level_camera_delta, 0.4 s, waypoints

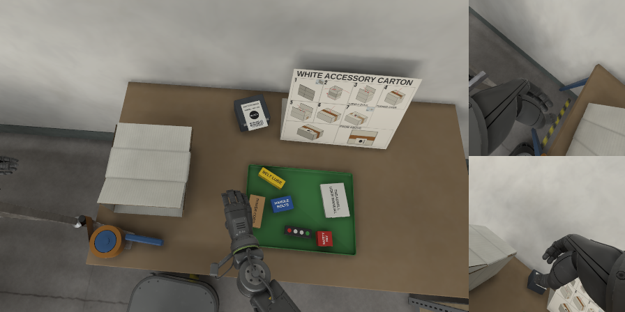R -23 740 120, -23 80 55, -9 -58 81, 30, tips 13 18 105, 18 60 105, 4 61 106, -11 61 102, -23 62 92. L -680 829 259, 82 55 13, 53 -67 -52, 12, tips 12 -27 105, 18 -52 105, 3 -52 105, -11 -52 102, -23 -54 92. Base. Camera 1066, 0 95 32, 100 0 0

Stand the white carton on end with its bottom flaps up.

R500500500500500500499t500500500m500500500r500500500l501500500 L500500500500500500501t500500500i500500500m500500500r500500500l500500500 B529395540
